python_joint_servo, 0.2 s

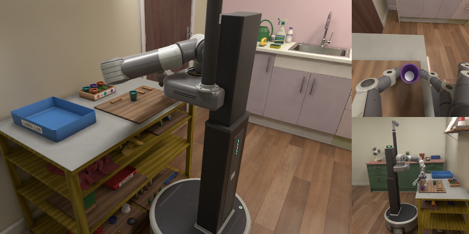R joints -58 99 -71 136 86 50 91, 393 -261 865, -1 -67 -74, -100 0 1, 45, tips 0 -36 176, 30 118 162, 0 32 177, -30 118 163. Torso joints 814. Base. Camera -483 980 1433, 51 -73 -45, -82 -58 2
arm.servo_j([-1.012, 1.732, -1.245, 2.368, 1.506, 0.871, 1.596])
arm.gripper.move(0.045)
arm.move_thumb(0.000, -0.036, 0.176)
arm.move_index(0.030, 0.118, 0.162)
arm.move_middle(0.000, 0.032, 0.177)
arm.move_ring(-0.030, 0.118, 0.163)
torso.move(0.814)
base.move(0.000, 0.000, 0.000)

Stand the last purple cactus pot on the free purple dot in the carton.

arm.servo_j([-1.010, 1.698, -1.285, 2.386, 1.463, 0.877, 1.582])
arm.gripper.move(0.030)
arm.move_thumb(0.000, -0.030, 0.174)
arm.move_index(0.030, 0.110, 0.168)
arm.move_middle(0.000, 0.023, 0.176)
arm.move_ring(-0.030, 0.110, 0.169)
